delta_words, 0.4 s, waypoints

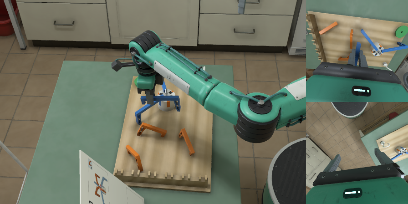R 293 914 1341, 0 100 0, -42 0 -91, 110. L -37 1034 1003, 4 100 -1, 19 0 98, 11. Camera 2032, -2 72 69, 100 3 0

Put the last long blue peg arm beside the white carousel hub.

R right 0 L right 78 down 14 away 79 tipaway 2 cw 6 tipleft 8 close 11
